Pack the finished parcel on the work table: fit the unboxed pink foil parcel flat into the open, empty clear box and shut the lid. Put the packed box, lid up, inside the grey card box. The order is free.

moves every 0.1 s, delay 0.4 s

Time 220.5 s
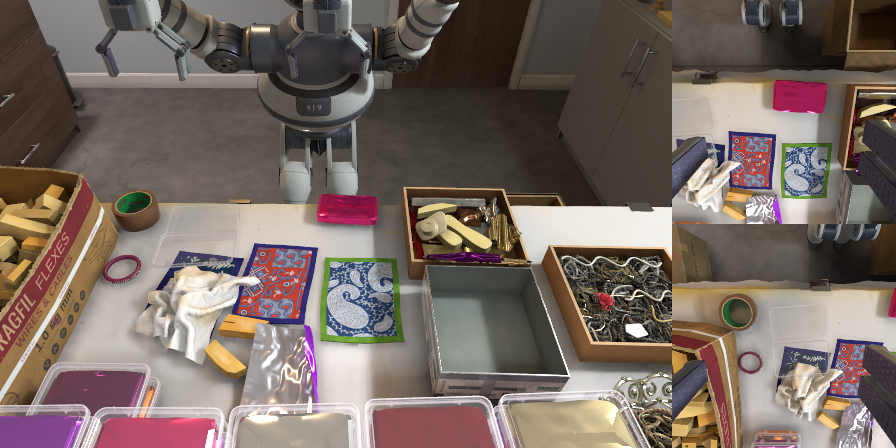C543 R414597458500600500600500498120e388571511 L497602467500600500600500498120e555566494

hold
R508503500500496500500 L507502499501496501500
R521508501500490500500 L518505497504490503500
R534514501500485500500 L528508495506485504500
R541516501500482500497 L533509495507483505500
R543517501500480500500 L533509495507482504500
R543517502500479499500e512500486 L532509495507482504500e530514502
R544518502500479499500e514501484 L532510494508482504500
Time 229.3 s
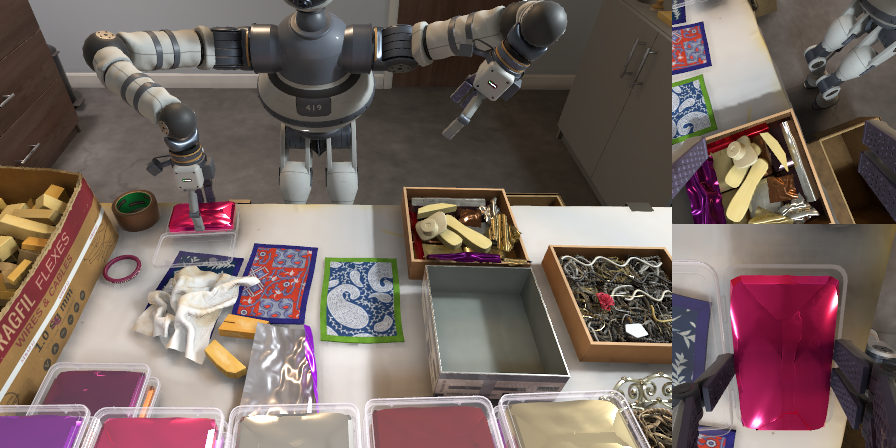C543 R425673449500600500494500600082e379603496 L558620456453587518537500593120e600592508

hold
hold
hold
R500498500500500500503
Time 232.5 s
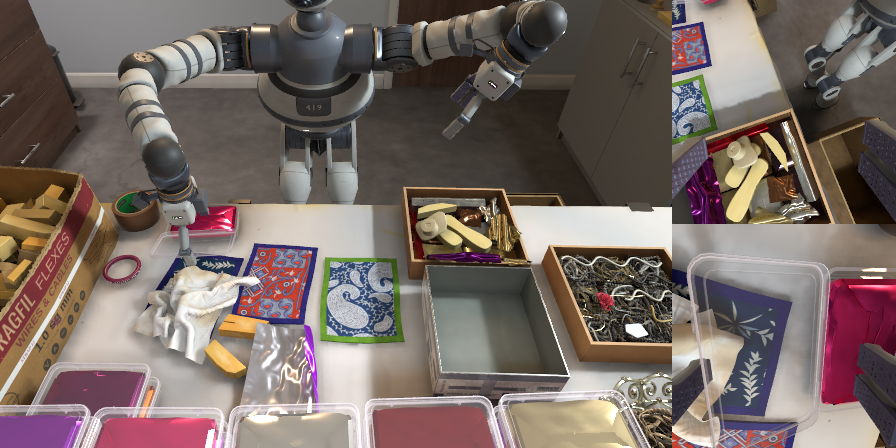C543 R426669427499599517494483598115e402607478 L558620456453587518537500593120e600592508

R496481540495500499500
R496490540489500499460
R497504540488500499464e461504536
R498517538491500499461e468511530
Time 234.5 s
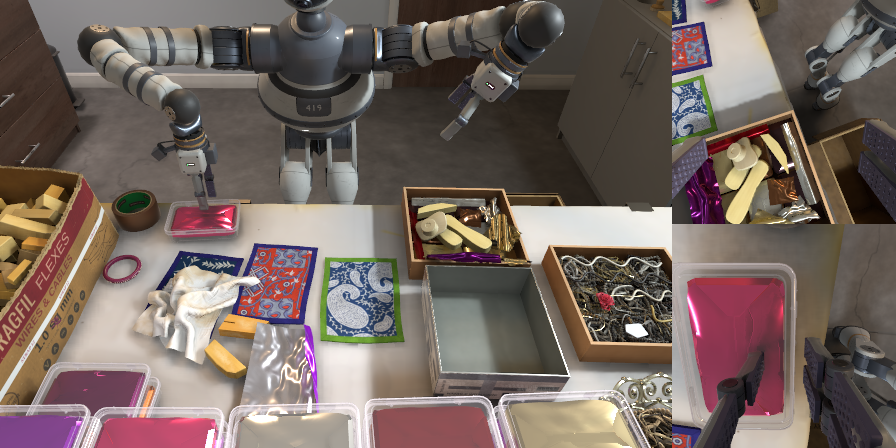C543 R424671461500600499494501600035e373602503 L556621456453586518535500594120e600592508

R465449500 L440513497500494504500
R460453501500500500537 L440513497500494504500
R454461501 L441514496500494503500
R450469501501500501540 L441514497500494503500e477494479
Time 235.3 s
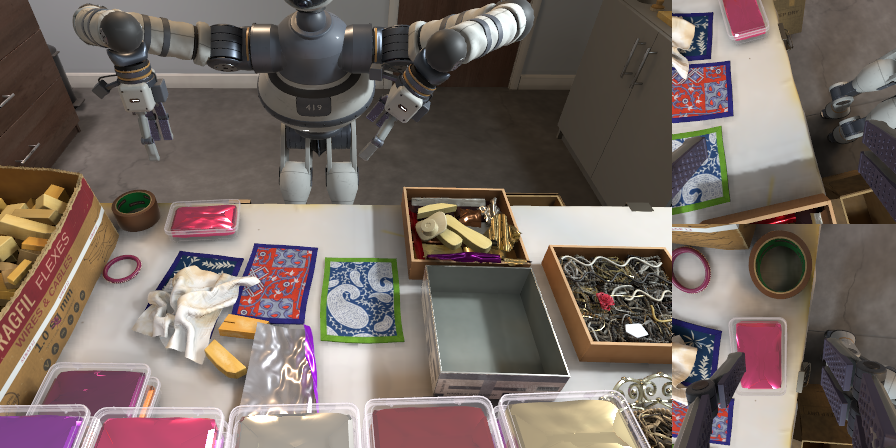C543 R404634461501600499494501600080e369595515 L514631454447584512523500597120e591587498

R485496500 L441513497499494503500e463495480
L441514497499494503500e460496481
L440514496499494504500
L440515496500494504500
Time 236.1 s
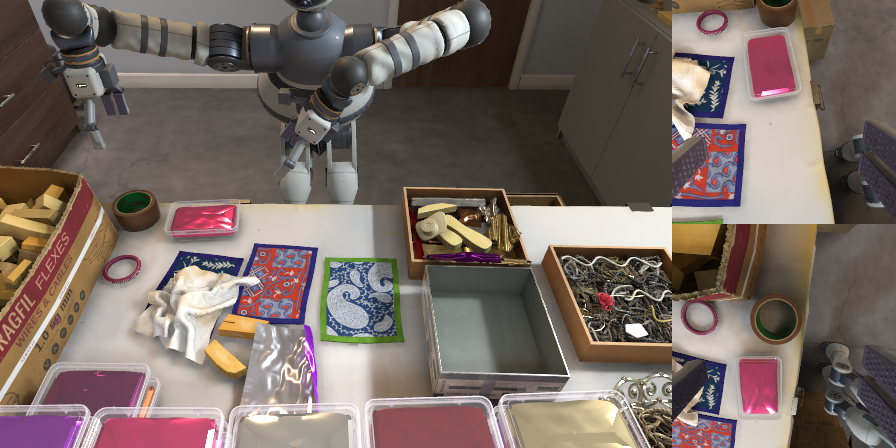C543 R384628461500600500494500600119e366597521 L470641452441581505510500600120e564583482

L447530497499495503500
L450533497499495503500
L454534497499496503500
L459531498500496502500
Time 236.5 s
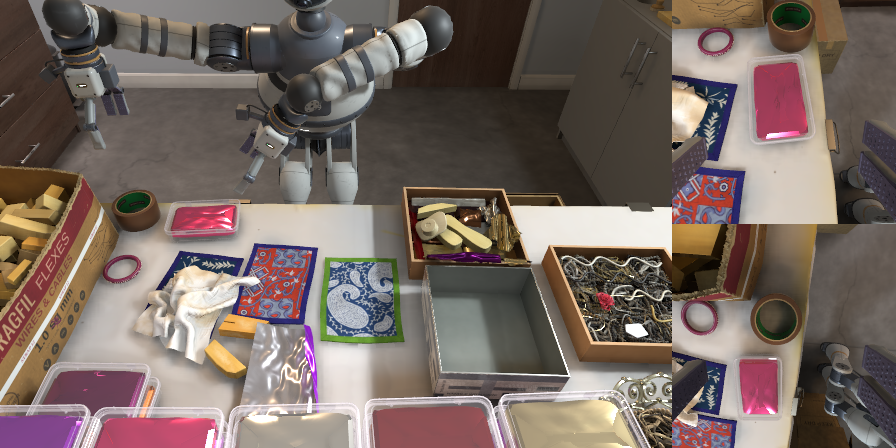C543 R384628461500600500494500600119e366597521 L449649451439579502503500600120e545585477

L470523498
L480515499499498501500
L490507499
hold
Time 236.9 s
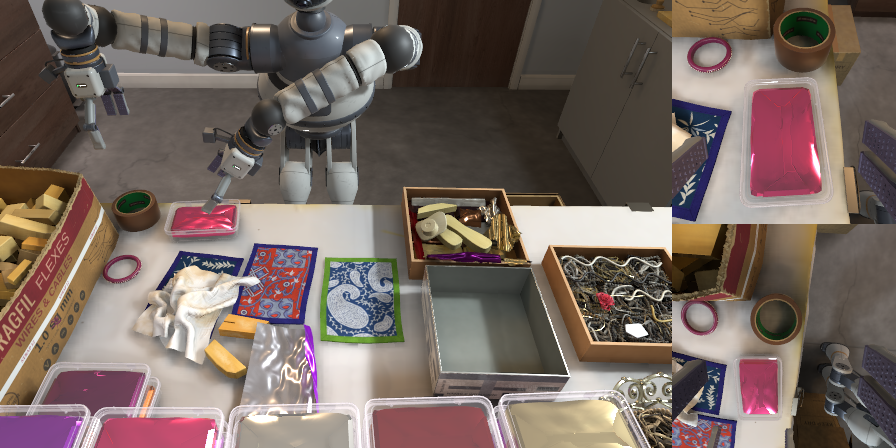C543 R384628461500600500494500600119e366597521 L430661450437577499498500600120e527592475

hold
hold
L500509500
L500519499
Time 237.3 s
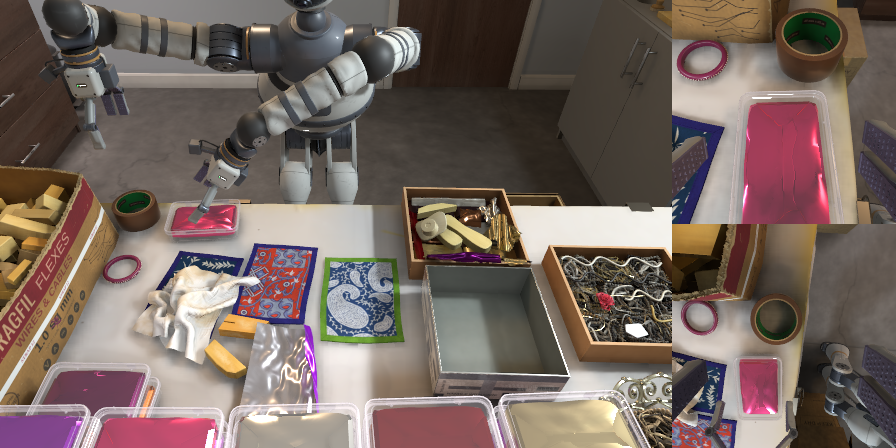C543 R384628461500600500494500600119e366597521 L423666450436577497496500600120e518598476

L500526500e499519495
L500526500e498519495
L501523500
L501521500
L500512499
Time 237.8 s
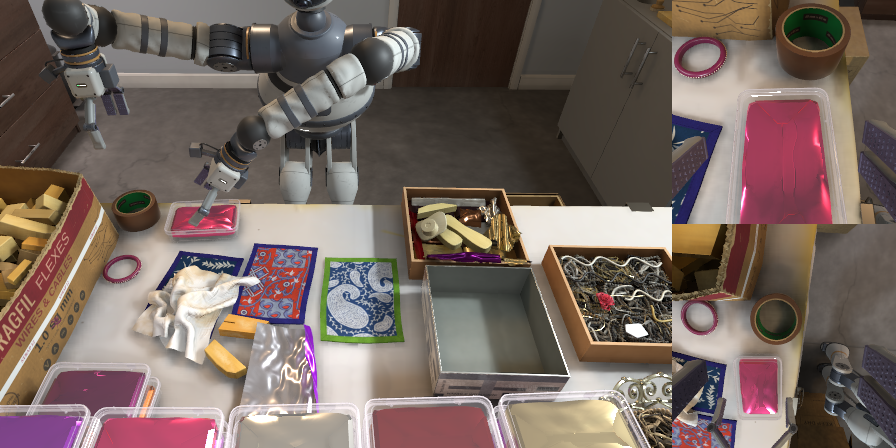C543 R384628461500600500494500600119e366597521 L423670450436577497496500600120e518600475

hold
hold
L500499500500500500480
hold
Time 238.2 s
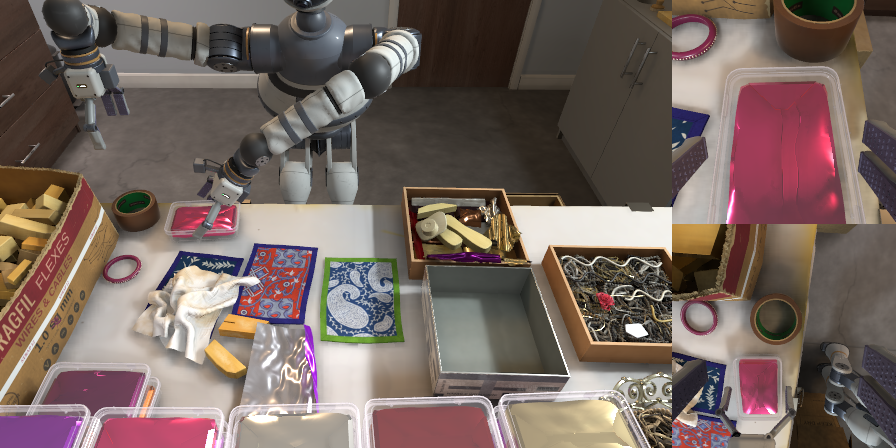C543 R384628461500600500494500600119e366597521 L423679450436577497496500600120e517606474

hold
L500500500
hold
hold
hold
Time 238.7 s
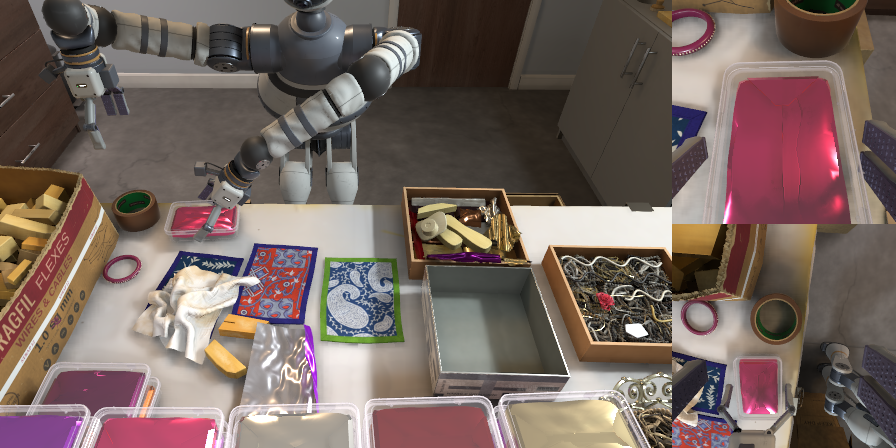C543 R384628461500600500494500600119e366597521 L423680450436577497496500600120e517607474

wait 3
L502483498
L505465497
L508446495
L511441495500499500500
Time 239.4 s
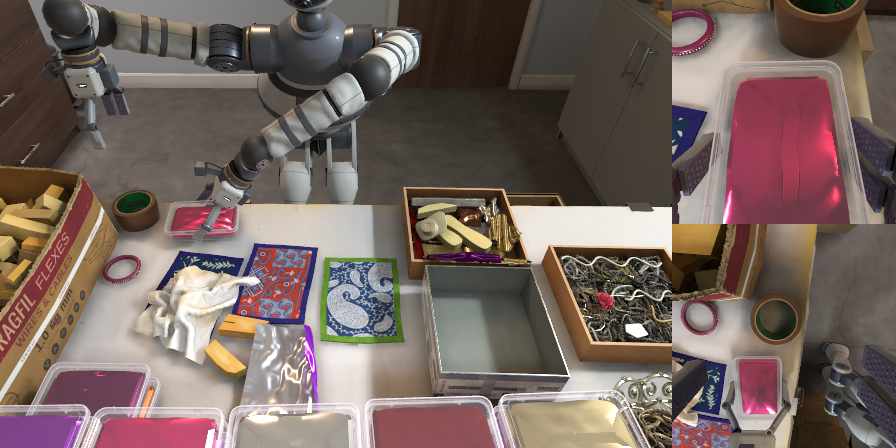C543 R384628461500600500494500600119e366597521 L423680450436577497496500600103e517607474

L518443490500496500500e522467506
L528450484500493500500
L541467477501488500500
L550483472501484500500e530469511
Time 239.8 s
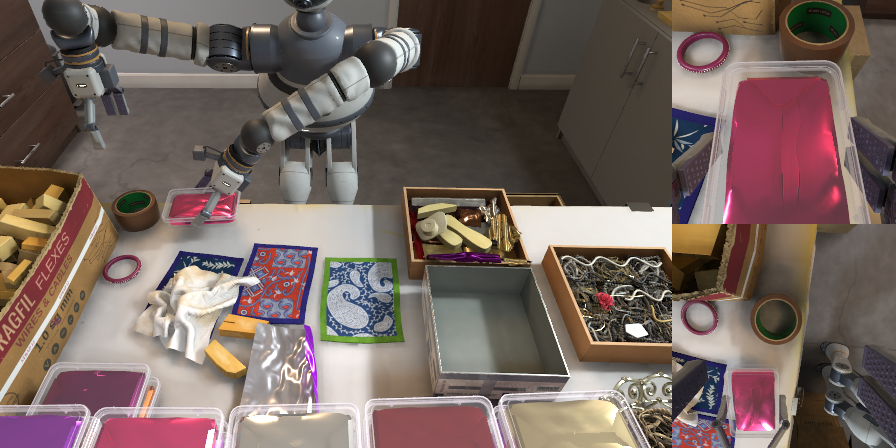C543 R384628461500600500494500600119e366597521 L425667449436577497496500600103e520600475

L556494469501481500500e527469514
L557496468500480500500e524472515
L557497468500480500500e522477514
L557498468500480500500
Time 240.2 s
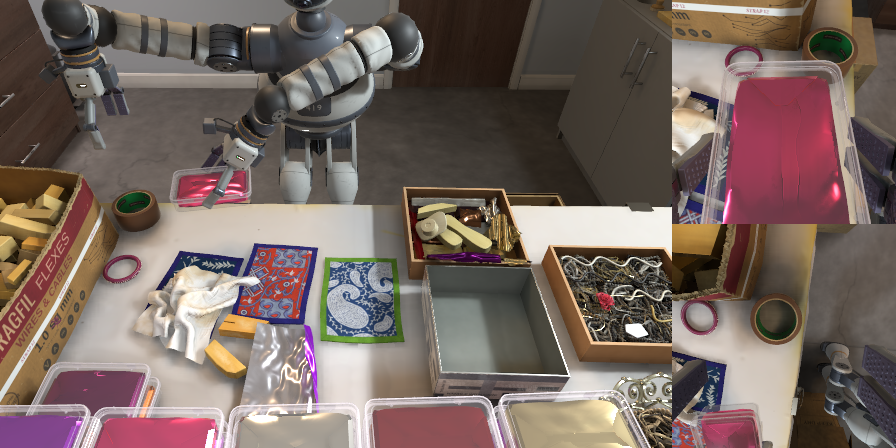C543 R384628461500600500494500600119e366597521 L437651442437577490484500599103e529588477

L556498468500480499500
L557498468500480499500
L557498468500480499500e510488511
L558498468500481499500e509490510
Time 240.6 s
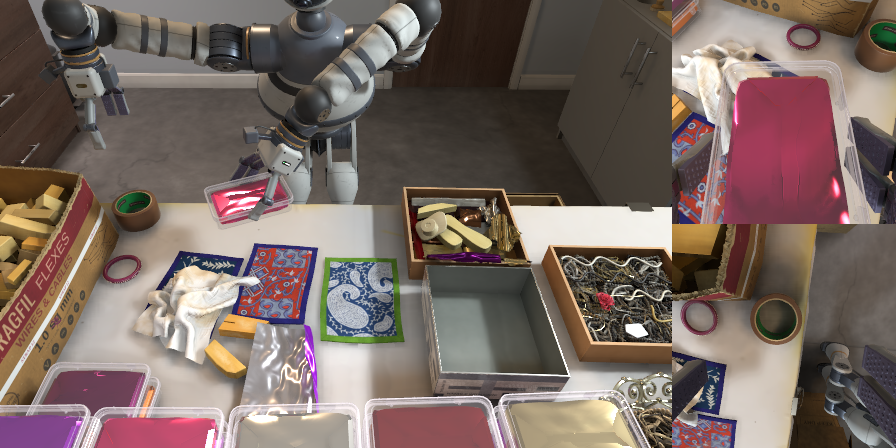C543 R384628461500600500494500600119e366597521 L458650430441576475460499592103e539577482

L557498469500481499500e507493507
L556498469499482499500e507495505
L557499468499482500500
L557500468500483500500
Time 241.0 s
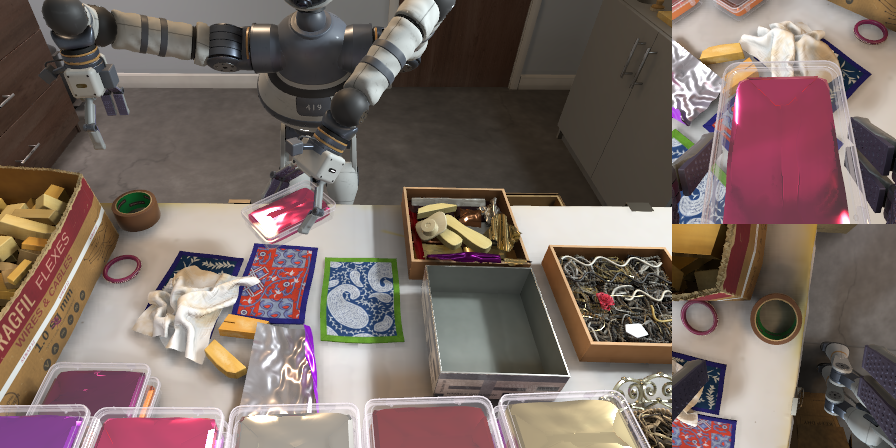C543 R384628461500600500494500600119e366597521 L479649418449576461438499579103e546572486

L558501468500483500500
L557501469500484499500
L556501470500484499500
L557501469500484499500
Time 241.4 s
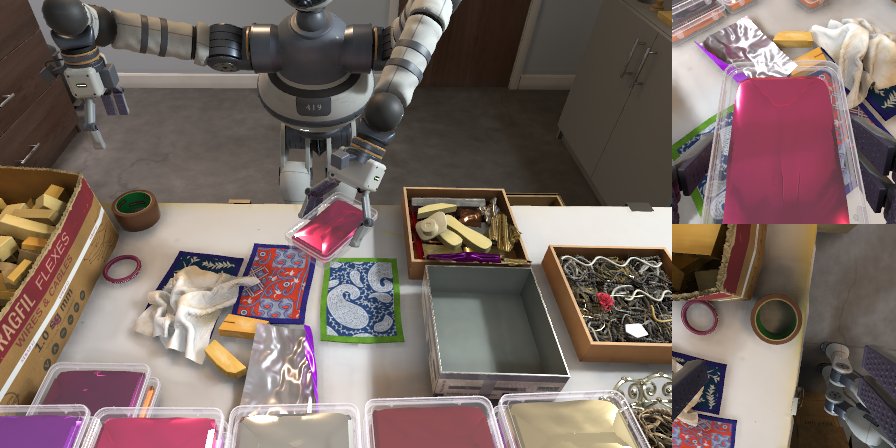C543 R384628461500600500494500600119e366597521 L500649407459576450422500562103e550571488

L557501469499485499500
L557501469499485499500
L557501469499485499500
L557501469500484500500
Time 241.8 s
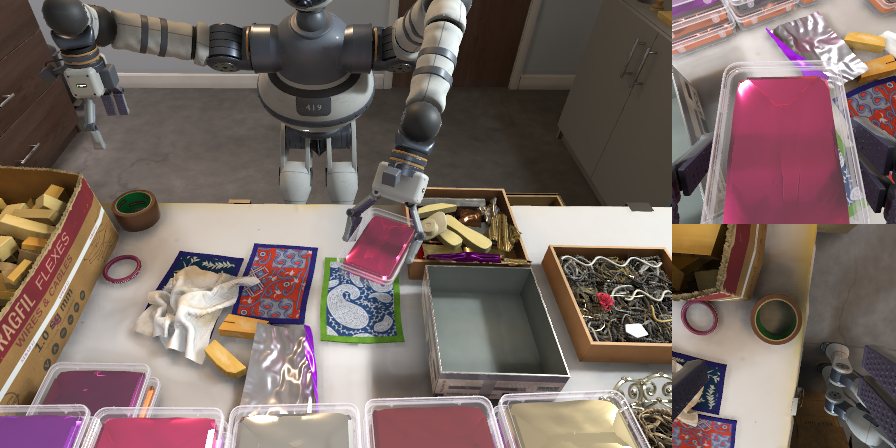C543 R384628461500600500494500600119e366597521 L522649395471577443411499545103e554574486

L556501469500484500500
L554500471499485499500
L544500476499488499500
L533500481499491499500
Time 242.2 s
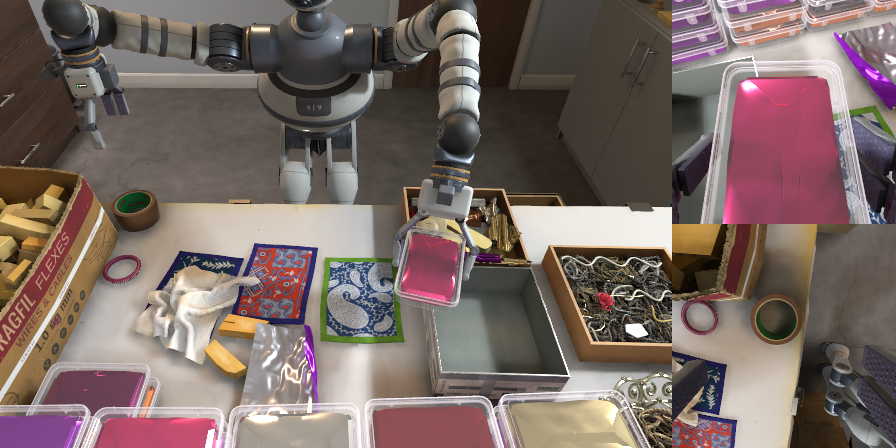C543 R384628461500600500494500600119e366597521 L543650383482577438404500527103e556580482

L521500487499494499500
L513500492499496499500
hold
hold
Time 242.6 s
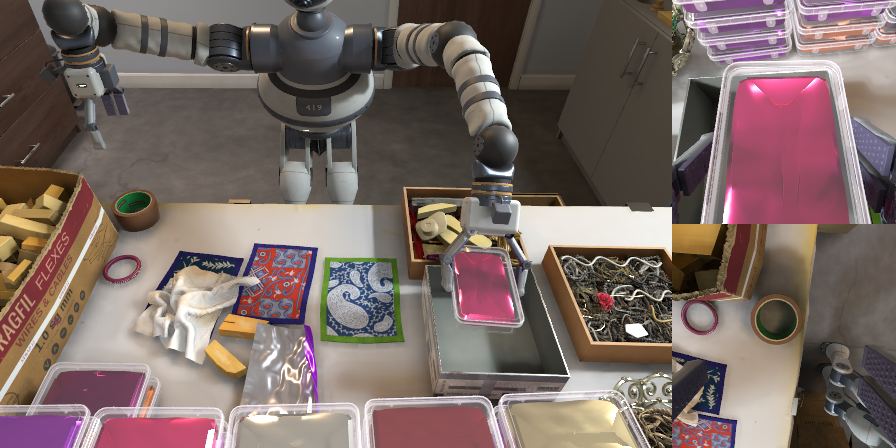C543 R384628461500600500494500600119e366597521 L562650373493577437401499510103e558591476

hold
L500513499
L500528500
L501541500
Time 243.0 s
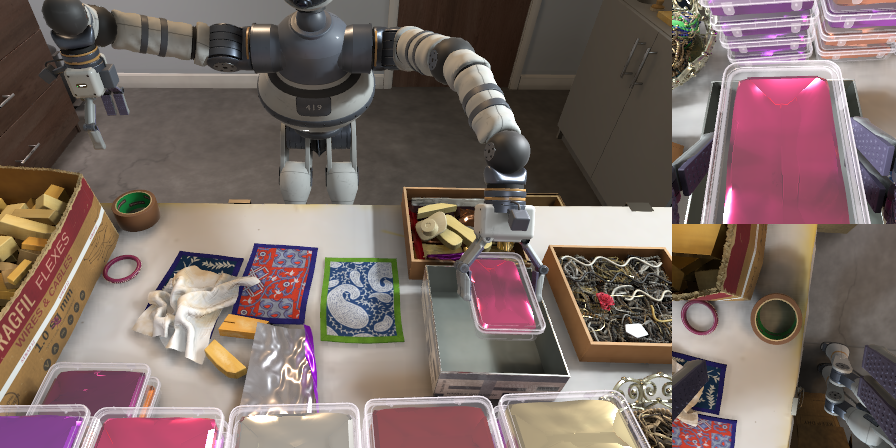C543 R384628461500600500494500600119e366597521 L567650370497577436400500505103e558598474

L500543500
R500500501 L500542500
L500540501
L501530500
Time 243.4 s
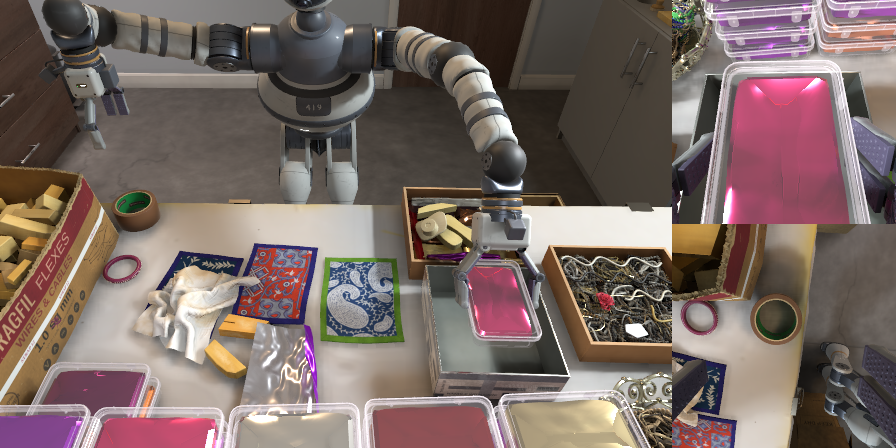C543 R384628461500600500494500600119e366597521 L567657370497577436400500505103e558600473

L500522501
L500514500
L500512501500500500517
L501507500
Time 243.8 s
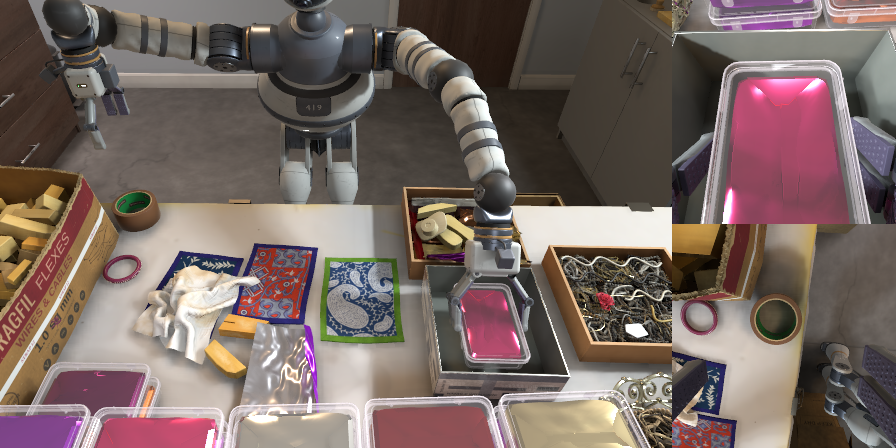C543 R384628462500600500494500600119e366597521 L567673370497577436400500505103e558608471

hold
L500500500
hold
hold
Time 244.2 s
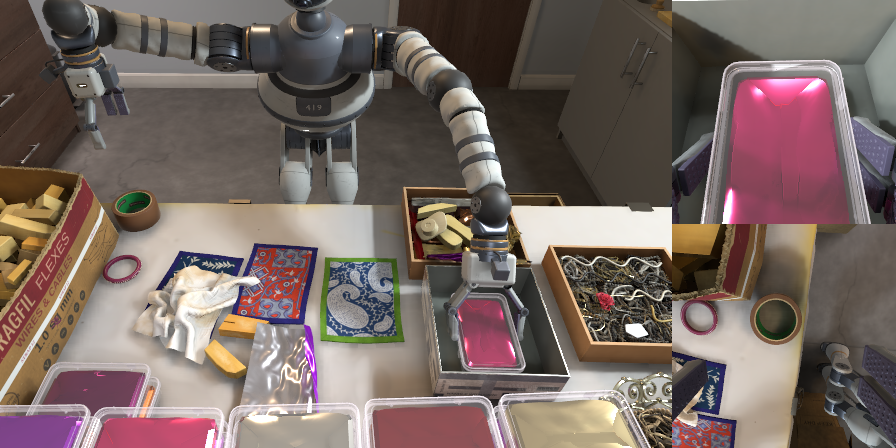C543 R384628462500600500494500600119e366597521 L567679370497576436400500505103e558613471

hold
L500500500
hold
hold
L500482500
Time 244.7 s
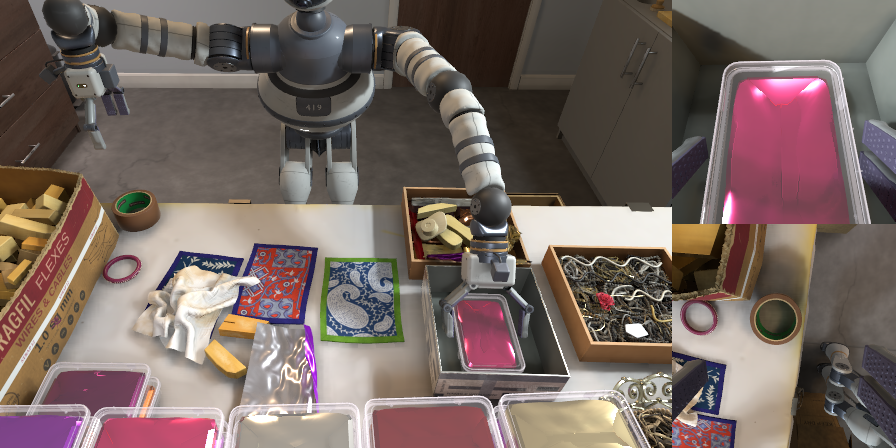C543 R384628462500600500494500600119e366597521 L567679370497576436400500505120e558613471

L500464500
L500445500
L499442502
L498443510
L496450520
L496463526
L496478525e495461519
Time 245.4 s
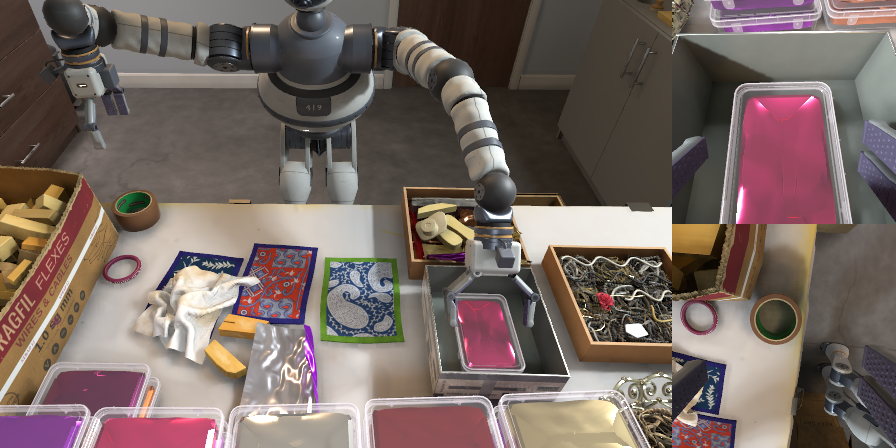C543 R384628462500600500494500600119e366597521 L567668370497576435400500505120e558606472

L498492516
hold
hold
L500500500
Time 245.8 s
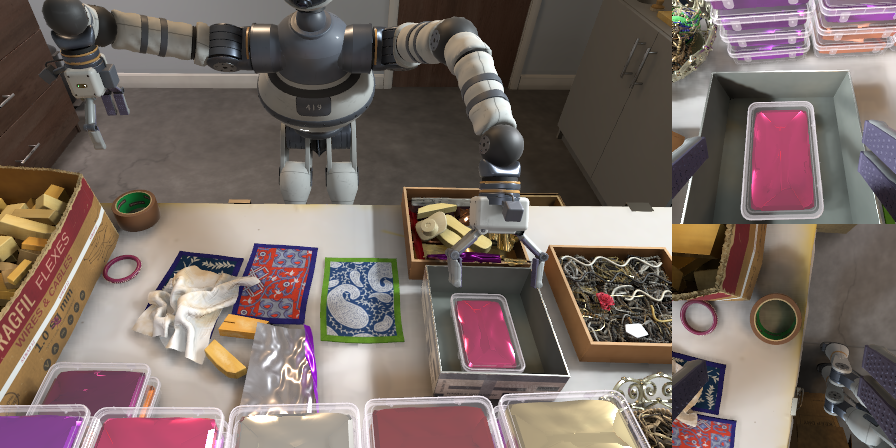C543 R384628462500600500494500600119e366597521 L566649376497576435400500505120e558587478

hold
hold
hold
hold
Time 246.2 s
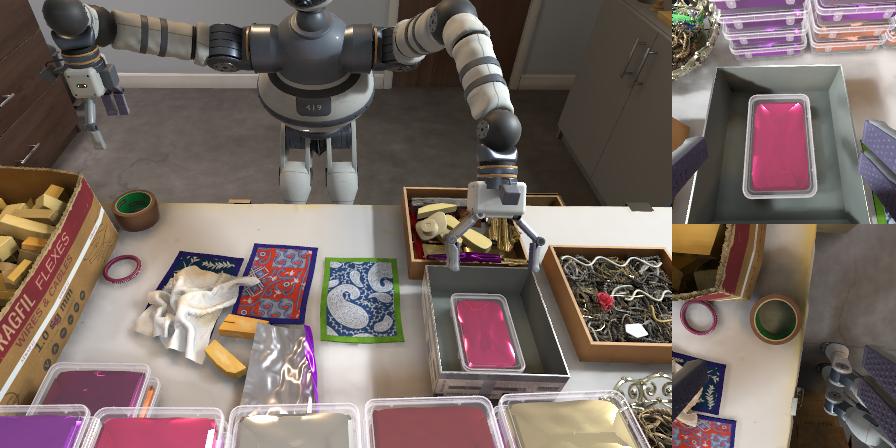C543 R384628462500600500494500600119e366597521 L565647380497576435400500505120e557582481

hold
hold
hold
hold
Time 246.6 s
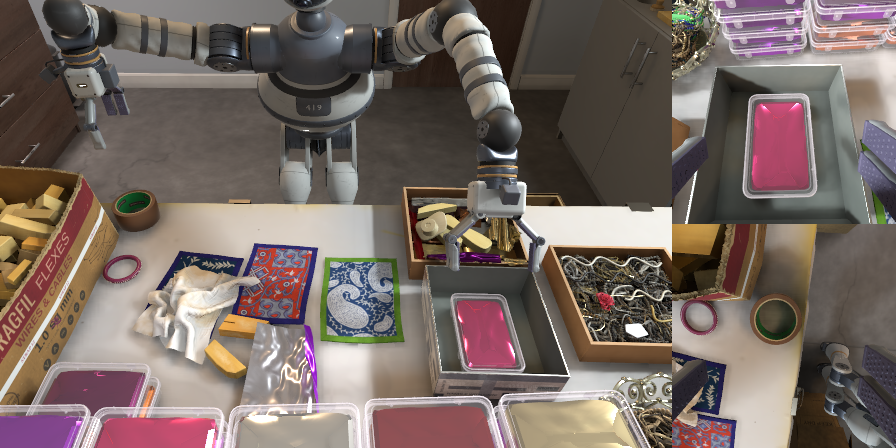C543 R384628462500600500494500600119e366597521 L565646380497576436400500505120e557582481

hold
hold
hold
hold
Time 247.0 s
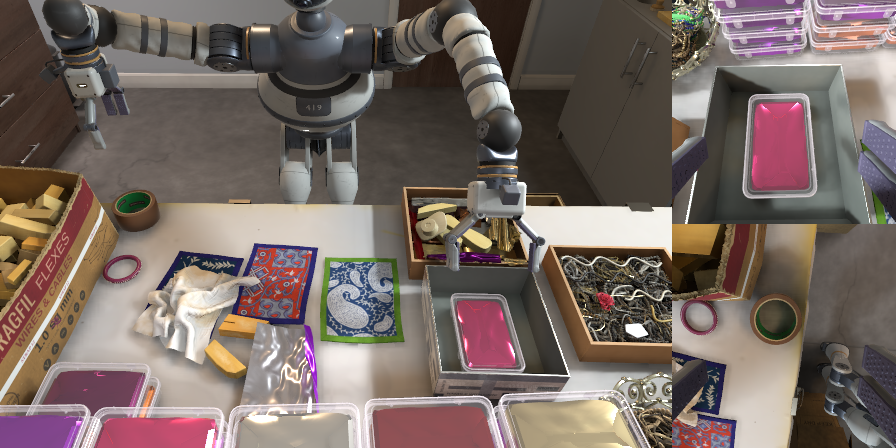C543 R384628462500600500494500600119e366597521 L565647380497576436400500505120e557582481

done
